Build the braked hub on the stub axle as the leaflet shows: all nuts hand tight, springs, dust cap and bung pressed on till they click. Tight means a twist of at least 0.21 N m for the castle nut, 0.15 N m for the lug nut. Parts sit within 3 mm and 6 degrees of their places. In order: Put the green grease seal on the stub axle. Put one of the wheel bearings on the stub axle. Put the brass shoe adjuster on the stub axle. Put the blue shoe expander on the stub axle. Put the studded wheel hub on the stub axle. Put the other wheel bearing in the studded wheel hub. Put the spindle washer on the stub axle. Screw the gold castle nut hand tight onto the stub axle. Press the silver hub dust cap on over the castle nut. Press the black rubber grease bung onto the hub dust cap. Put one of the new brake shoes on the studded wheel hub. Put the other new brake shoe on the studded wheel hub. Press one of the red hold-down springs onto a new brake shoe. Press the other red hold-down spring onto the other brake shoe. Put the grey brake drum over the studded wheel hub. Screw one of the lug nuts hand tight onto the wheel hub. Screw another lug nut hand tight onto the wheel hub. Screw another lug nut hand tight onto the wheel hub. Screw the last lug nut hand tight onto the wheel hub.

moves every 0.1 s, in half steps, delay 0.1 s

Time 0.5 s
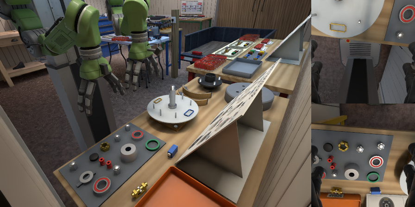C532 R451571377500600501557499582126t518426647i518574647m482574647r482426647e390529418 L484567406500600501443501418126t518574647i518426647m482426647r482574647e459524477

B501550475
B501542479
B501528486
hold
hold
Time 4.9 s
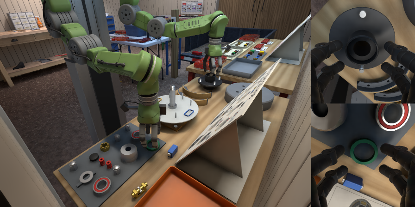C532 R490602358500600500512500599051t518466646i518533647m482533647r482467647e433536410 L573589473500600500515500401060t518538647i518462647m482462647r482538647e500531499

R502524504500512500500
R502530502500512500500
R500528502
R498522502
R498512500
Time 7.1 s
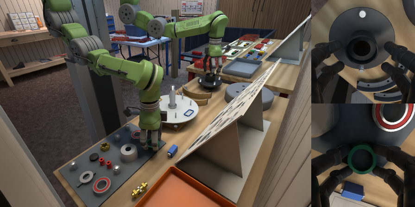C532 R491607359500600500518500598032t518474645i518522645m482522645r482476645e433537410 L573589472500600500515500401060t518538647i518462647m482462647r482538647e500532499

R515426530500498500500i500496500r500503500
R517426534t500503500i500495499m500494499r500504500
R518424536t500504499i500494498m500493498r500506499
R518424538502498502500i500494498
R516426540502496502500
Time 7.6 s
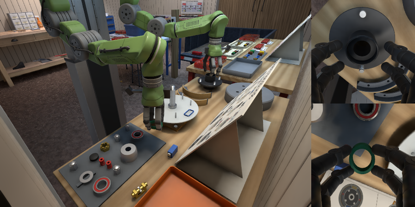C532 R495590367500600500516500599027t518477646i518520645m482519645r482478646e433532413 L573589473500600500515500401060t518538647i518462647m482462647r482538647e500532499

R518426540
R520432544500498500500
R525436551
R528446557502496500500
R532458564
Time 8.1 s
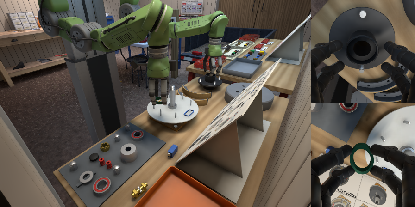C532 R500572378500600499514501599025t518477645i518518644m482518645r482479646e435526416 L573589473500600500515500401060t518538647i518462647m482462647r482538647e500532499

R533474570
R533486574500498500500t500501500i500500501m500499500r500501500
R533496572
R531504568502498500500
R525512551502498500500t500505499i500495498m500494498r500505499
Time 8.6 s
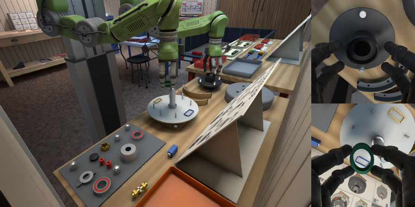C532 R509566396500600500512500599026t518477646i518519645m482519645r482478646e438523421 L573589473500600500515500401060t518538647i518462647m482462647r482538647e500532499

R515514534i500494498
R504512517
hold
hold
Rm500495499
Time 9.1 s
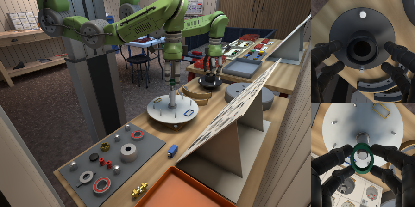C532 R513569404499600500511500599024t519479646i518518645m482518645r482479646e441525424 L573589473500600500515500401060t518538647i518462647m482462647r482538647e500532499

hold
R498498500
R500500500
R500504502
R500516502e502500500 Le502502498
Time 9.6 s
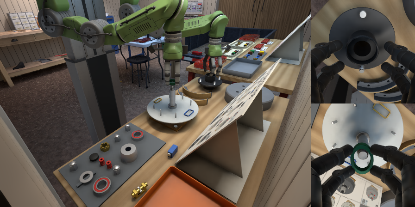C532 R513569404500600500511500599023t519479646i518518645m482518645r482479646e441525424 L573589473500600500515500401060t518538647i518462647m482462647r482538647e500532499

R498532502
R496548500
R496558500500500500500
R498564500
R498566500t500505498i500493498m500493497r500506498
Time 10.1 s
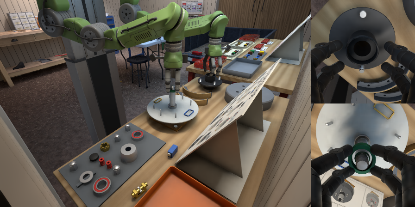C532 R513578404499600501511500599024t519478646i518518645m482518645r482479646e440529424 L573589473500600500515500401060t518538647i518462647m482462647r482538647e500532499

R498560500t500506498i500492498m500491497r500508498
R496548500t500507498i500491497r500509498
R496536502
R496524502t499506499i500493498m500493498r500508499
R498518500t499505498i500494498m500495498r500506498
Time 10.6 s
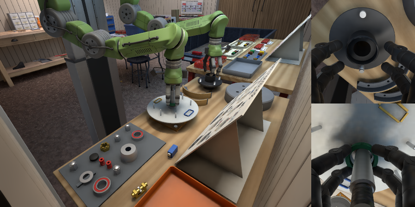C532 R513592404499600501511500599027t519477646i518519645m482519645r482477647e439535424 L573589473500600500515500401060t518538647i518462647m482462647r482538647e500532499

R498514500t499506498m500494498r500507498
R498510500
hold
hold
hold
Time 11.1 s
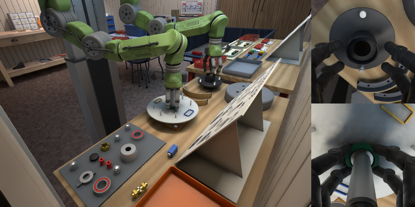C532 R513596404499600501511500599031t519475646i518522646m482522646r482475647e439536424 L573589473500600500515500401060t518538647i518462647m482462647r482538647e500532499

hold
R498500500t499505499i500493499m500493498r500507499
Rt500502499i500497499m500497499r500503499
R498500500t500500499i500500499m500499500r500500499
Rt500499500i500501500m500501500r500499500
Rt500499500i500501500m500501500r500499500
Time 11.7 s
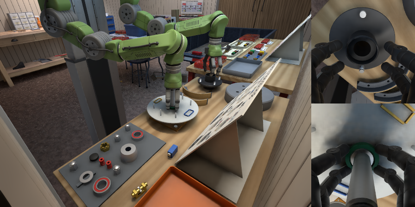C532 R513596404499600501511500599035t519473646i518525646m482524646r482473647e439536424 L573589473500600500515500401060t518538647i518462647m482462647r482538647e500532499

Rt500498500i500501500m500502500r500498500
R498488500t499495500i500505500m500507500r500494500
R498474500t499493500i500509500m500509500r500492499
R498452500500502500500t499496500i500507500m500507500r500495499
R498434500500504500500i500504500r500499499
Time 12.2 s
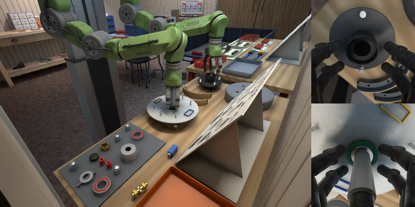C532 R513593404499600501511500599049t519467647i518531646m482531647r482466647e439535424 L573589473500600500515500401060t518538647i518462647m482462647r482538647e500532499

R498410500500506500500
R494394497500508500500
R481388486500508500500
R463402472500508502500
R441432452500508502500
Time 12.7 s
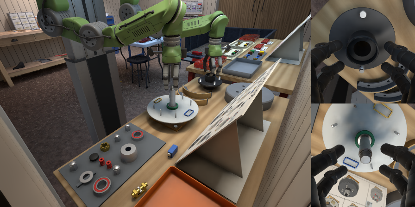C532 R511569402501600500517500599051t518466647i518533646m482533647r482466646e439527424 L573589473500600500515500401060t518538647i518462647m482462647r482538647e500532499

R422468434500508502500
R415508427500508502500e451498491 Le502502498
R417538429500508502500
R426566438500508502500
R437582449500508502500
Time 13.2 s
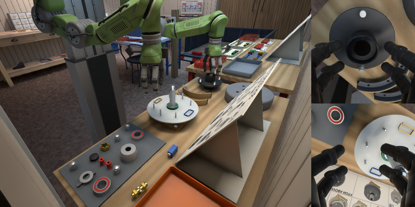C532 R493567385500600500524500597051t518466647i518533646m482533647r482466646e428524422 L573589473500600500515500401060t518538647i518462647m482462647r482538647e500532499

R446594456500508502500 Le502492498
R452598461498508500500
R454598463498508500500
R457590467498508500500
R466572474498506500500
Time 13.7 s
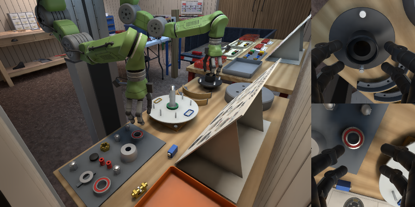C532 R480592374499600501531500595051t518466647i518533646m482533647r482466646e421536422 L573589473500600500515500401060t518538647i518462647m482462647r482538647e500531499

R476552481498504498500
R487526491
hold
hold
hold
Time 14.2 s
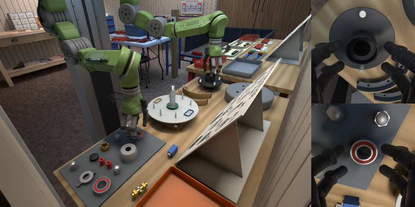C532 R476601371500600500533500594051t518466647i518533646m482533647r482466646e418540422 L573589473500600500515500401060t518538647i518462647m482462647r482538647e500531499

R498512502500508500500m500499500
R500526502500514500500t500505499i500494499m500493499r500507499
R500532502500512500500t500501500i500499500m500499500r500501500
R500526500
R498520502
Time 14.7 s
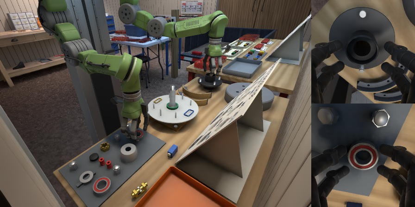C532 R476606371500600500540500592046t518469646i518531646m482530646r482469646e419542422 L573589473500600500515500401060t518538647i518462647m482462647r482538647e500531499

R498514502
hold
R498500500
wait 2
Rt500503500i500498500m500497500r500502500
Rt500505500i500496500m500495500r500504500
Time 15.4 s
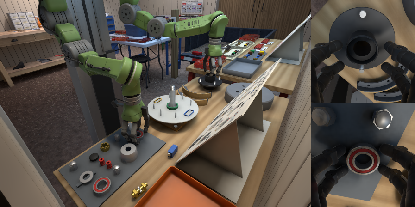C532 R476609371500600500540500592048t518468646i518532646m482532647r482468646e418543422 L573589473500600500515500401060t518538647i518462647m482462647r482538647e500531499

Ri500496500r500504500
Rt500505500i500496500m500495500r500504500
Rt500505500i500496500m500495500r500504500
Ri500496500r500504500
Rt500501500i500499500m500498500r500501500
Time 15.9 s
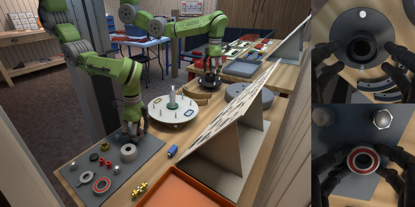C532 R476609371500600500540500592036t518475647i518527646m482526647r482473646e418543422 L573589473500600500515500401060t518538647i518462647m482462647r482538647e500531499

Rt500504499i500494499m500493498r500505499
Rt500508497i500489497m500488496r500510497
Rt500509497i500488497m500487496r500511497
hold
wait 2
R500488502m500489497
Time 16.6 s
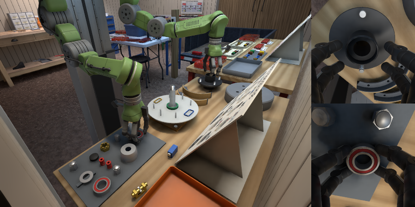C532 R476609371500600500540500592032t519476646i518524646m482524646r482476646e418543422 L573589473500600500515500401060t518538647i518462647m482462647r482538647e500531499

R503474506
R513448513498498500500
R524426523
R533408530500496500500
R539400534
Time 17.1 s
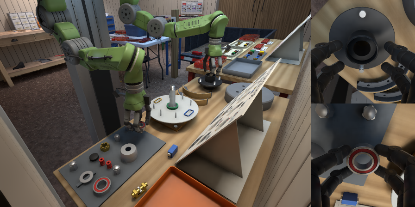C532 R480597374500600499539501592032t519476646i518524646m482524646r482476646e419540423 L573589473500600500515500401060t518538647i518462647m482462647r482538647e500531499

R542396539502498502500
R544396541502498502500
R552404546502496500500
R559416552
R572438564500496500500
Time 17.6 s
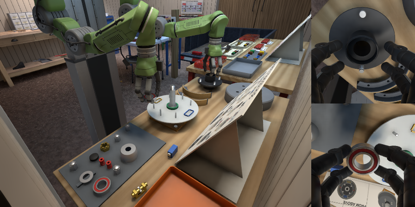C532 R492572385500600499536501593032t519476646i518524646m482524646r482476646e425531422 L573589473500600500515500401060t518538647i518462647m482462647r482538647e500531499

R579460570
R577484568502498500500e554478506 Le502502500
R566500561502498500500
R548510543
R527514527500498498500
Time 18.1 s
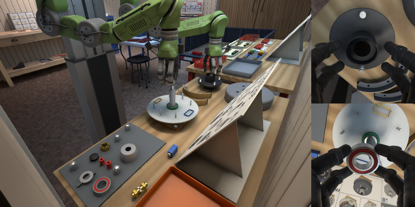C532 R510566401498600499534501594032t519476646i518524646m482524646r482476646e438524423 L573589473500600500515500401060t518538647i518462647m482462647r482538647e500532499

R509510511
R500504504
hold
hold
hold
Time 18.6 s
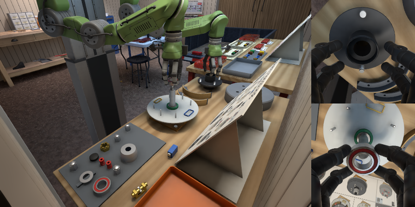C532 R513568404499600499533501594032t519476646i518524646m482524646r482476646e441525424 L573589473500600500515500401060t518538647i518462647m482462647r482538647e500532499

hold
R498500500502500498500
R498504500
R498512500
R498518500
R498524500
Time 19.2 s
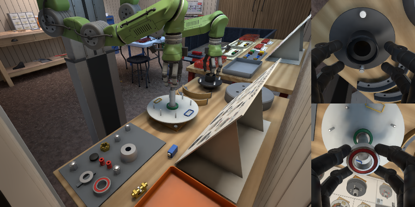C532 R513570404500600500534500594032t519476646i518524646m482524646r482476646e441526424 L573589473500600500515500401060t518538647i518462647m482462647r482538647e500532499

R496524500500498500500
R496518502500484500500
R498512502500472500500
R498510500500468500500
R496512500500474498500
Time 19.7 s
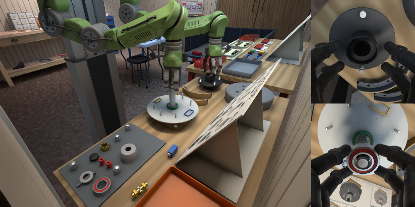C532 R513576404499600500521500598032t519476646i518524646m482524646r482476646e440529424 L573589473500600500515500401060t518538647i518462647m482462647r482538647e500532499

R496520500500484498500
R498532500
R498542500
R498548500
R498548500
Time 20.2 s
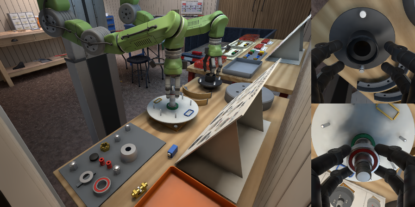C532 R513584404499600501511499599032t519476646i518524646m482524646r482476646e439532424 L573589473500600500515500401060t518538647i518462647m482462647r482538647e500532499

R498542500
R496534500
R496524500
R498512500
hold
